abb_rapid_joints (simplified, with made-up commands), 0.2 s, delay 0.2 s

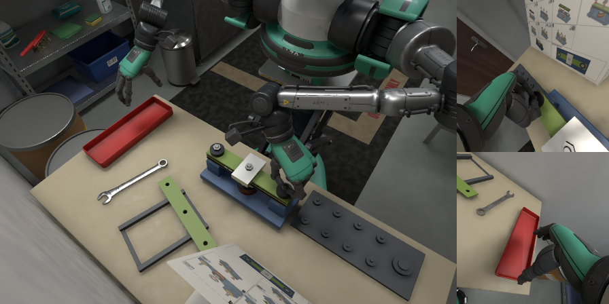R joints 90 102 -82 139 -118 65 -125, 404 -341 955, 0 2 -100, 98 -19 -1, 96, tips 15 -12 123, 21 106 124, 4 106 125, -13 107 122, -28 104 102. L joints 120 37 -113 118 82 -107 150, 441 178 954, 2 2 -100, -27 -96 -2, 4, tips 20 -33 106, 18 -59 108, 7 -45 62, -10 -43 56, -22 -42 51. Torso joints 233. Base. Camera 772 282 1542, -46 -38 -80, -60 80 -3
T_ROB_R: MoveAbsJ [89.9,101.8,-82.4,138.7,-117.9,64.7,-124.8], v10, fine, tool0;
T_ROB_R: g_MoveTo 96.0;
T_ROB_R: Set_thumb [15.0,-12.0,123.1];
T_ROB_R: Set_index [21.1,105.6,124.2];
T_ROB_R: Set_middle [4.0,106.3,125.3];
T_ROB_R: Set_ring [-12.5,106.7,121.6];
T_ROB_R: Set_little [-28.1,104.4,102.2];
T_ROB_L: MoveAbsJ [119.9,37.4,-113.4,117.8,81.5,-106.7,149.8], v10, fine, tool0;
T_ROB_L: g_MoveTo 3.9;
T_ROB_L: Set_thumb [20.1,-33.0,106.4];
T_ROB_L: Set_index [18.2,-58.6,107.7];
T_ROB_L: Set_middle [6.5,-45.1,62.4];
T_ROB_L: Set_ring [-10.5,-42.8,55.8];
T_ROB_L: Set_little [-21.9,-41.7,50.6];
Set_torso [233.0];
Set_base [0.0,0.0,0.0];

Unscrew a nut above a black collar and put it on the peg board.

T_ROB_L: MoveAbsJ [120.9,37.8,-114.0,117.5,82.3,-105.4,147.8], v20, fine, tool0;
T_ROB_L: g_MoveTo 0.0;
T_ROB_L: Set_thumb [20.2,-33.0,107.3];
T_ROB_L: Set_index [18.7,-57.8,107.1];
T_ROB_L: Set_middle [6.5,-44.7,62.6];
T_ROB_L: Set_ring [-10.7,-43.0,55.6];
T_ROB_L: Set_little [-21.2,-40.9,51.2];
